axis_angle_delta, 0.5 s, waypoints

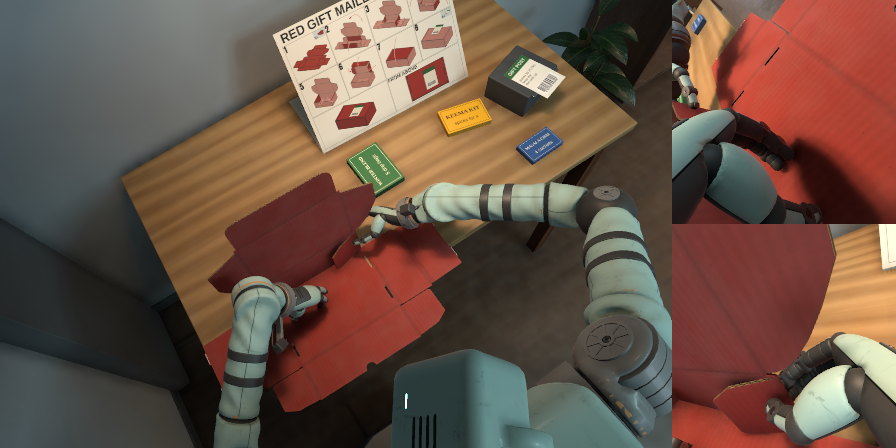R 530 -96 832, -20 91 -37, 96 10 -27, 4, tips 13 36 100, 17 51 103, 3 54 103. L 467 64 799, 5 15 -99, -4 99 15, 43, tips 12 -11 104, 18 -66 105, 3 -67 106. Base. Camera 136 57 1811, 42 -13 -90, -52 -85 -12

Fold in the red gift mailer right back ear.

right position: 0.5 1.5 -0.2; rotation: 0.32 -0.12 -0.94 13.3; gripper: 1.1; thumb: 0.0 -0.7 0.4; index: 0.0 0.3 0.1; middle: 0.0 0.1 0.2
left position: 0.0 0.1 -1.2; rotation: 0.93 0.07 0.35 1.8; gripper: 5.4; thumb: 0.0 0.0 0.0; index: 0.1 -2.1 -0.1; middle: 0.0 -0.1 0.1
base: 0.0 0.1 0.1
